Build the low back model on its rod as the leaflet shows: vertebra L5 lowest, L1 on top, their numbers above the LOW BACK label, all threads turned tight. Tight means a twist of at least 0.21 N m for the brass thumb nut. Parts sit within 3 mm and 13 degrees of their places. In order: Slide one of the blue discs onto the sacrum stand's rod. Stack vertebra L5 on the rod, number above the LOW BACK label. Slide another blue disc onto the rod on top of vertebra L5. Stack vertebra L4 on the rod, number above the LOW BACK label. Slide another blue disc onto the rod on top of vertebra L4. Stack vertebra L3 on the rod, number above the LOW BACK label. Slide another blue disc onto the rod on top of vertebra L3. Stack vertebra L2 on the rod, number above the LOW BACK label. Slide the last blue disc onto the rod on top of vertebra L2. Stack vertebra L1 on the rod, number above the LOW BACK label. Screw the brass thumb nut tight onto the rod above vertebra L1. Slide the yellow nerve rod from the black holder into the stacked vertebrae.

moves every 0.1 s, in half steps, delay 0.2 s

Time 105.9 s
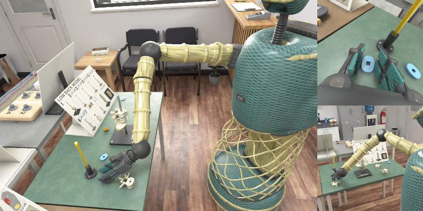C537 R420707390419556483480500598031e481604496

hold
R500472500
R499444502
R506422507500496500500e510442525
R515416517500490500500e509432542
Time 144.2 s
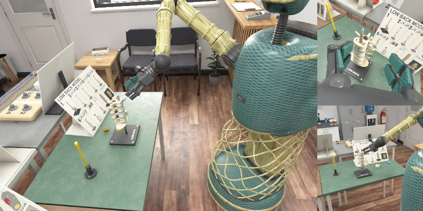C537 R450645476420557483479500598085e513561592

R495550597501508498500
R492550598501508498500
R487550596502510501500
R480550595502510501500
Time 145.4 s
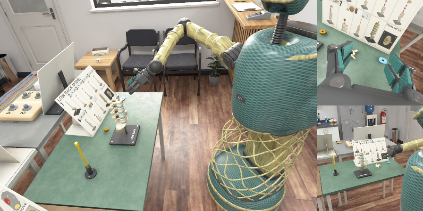C537 R436679539419559497497500600085e538616643

R446550567500506500500e517548511
R452554541502504501500
R468540517
R489512500e491500496
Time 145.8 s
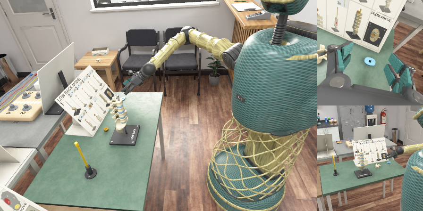C537 R424690556419559501502500600085e544633647

hold
hold
hold
hold
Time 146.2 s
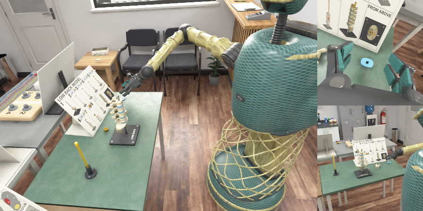C537 R421693557419559502502499600085e541628645

hold
R499502502
R499500502
hold
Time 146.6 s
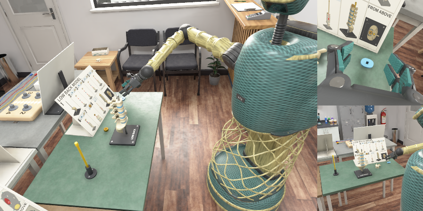C537 R421694557419559502502500600085e541628646

hold
hold
R498504499500500500477
R492518503
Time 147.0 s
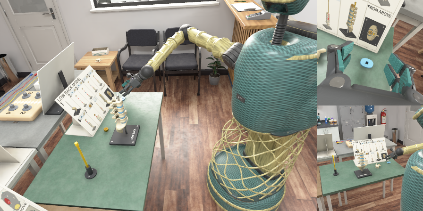C537 R421694557419559502502499600085e541629646

R484534507
R483542506
R484542502
R487534501
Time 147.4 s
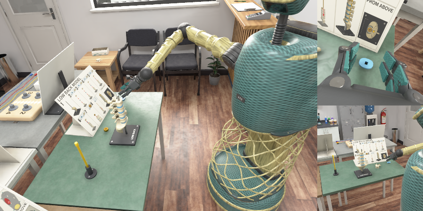C537 R418699558419559502502499600062e539625644

R489526500
R494514500
hold
hold
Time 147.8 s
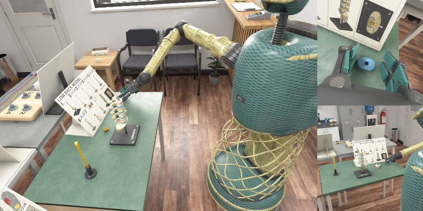C537 R415707559419559502502499600062e532620640

R501496498500500500469
R501498498
hold
hold
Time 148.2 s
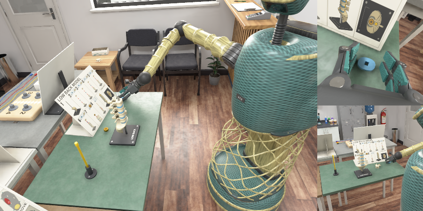C537 R415707559419559502502500600056e532619639

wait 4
R501496498
R501496496
hold
hold
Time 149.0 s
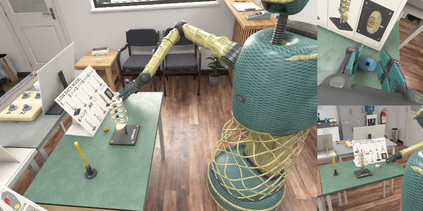C537 R415706558419559502502500600044e532619639

hold
R501472498
R501444496
R505424487
R506418472
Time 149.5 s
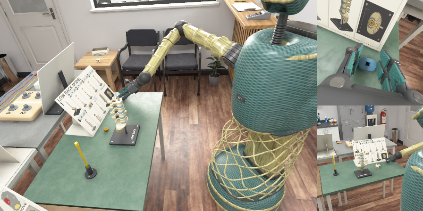C537 R415704558419559502502499600044e533620640

R511420450500502500500
R513424434
R516426425
R517428423
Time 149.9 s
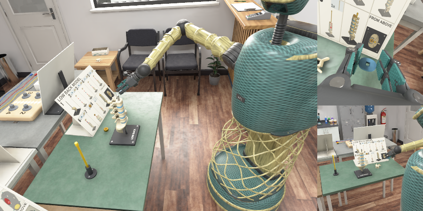C537 R416689554419559502502500600044e535617641

R517428423
R514430424
R517430423
R517430423
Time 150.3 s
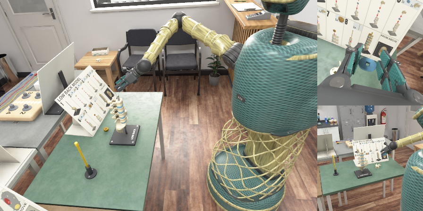C537 R420671536419559503503500600044e527600632

R517430423500502500500
R516432420
R516434420
R518436421
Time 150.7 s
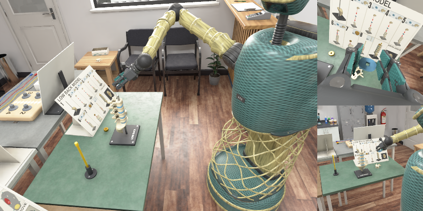C537 R424656519419559503504500600044e521584619

R518436419
R517438417
R517440417
R520442415500500500500
